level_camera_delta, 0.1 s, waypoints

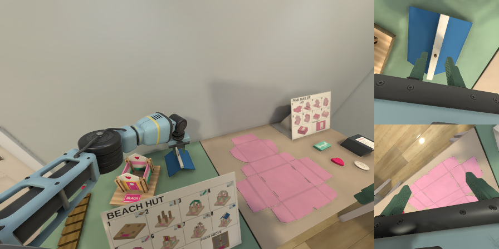R 489 329 124, 1 100 1, -100 1 10, 110. L -47 558 461, 0 100 0, 95 0 30, 36. Base. Head 5 38. Camera 662, 0 62 79, 100 0 0

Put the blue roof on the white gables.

R500500501499499501500 L500502500 B500500500
